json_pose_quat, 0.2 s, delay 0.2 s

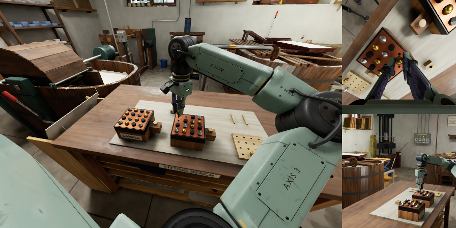R 600 218 168, 0 0 -100, 42 91 0, 18. Base. Camera 230 43 486, 66 39 -64, 51 -86 0
{"arm": {"position": [0.600, 0.218, 0.168], "rotation": [0.001, -0.216, -0.976, 0.002], "gripper": 0.018}, "base": [0.000, 0.000, 0.000]}

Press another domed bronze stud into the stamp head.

{"arm": {"position": [0.599, 0.218, 0.159], "rotation": [0.000, -0.216, -0.976, -0.001], "gripper": 0.000}}
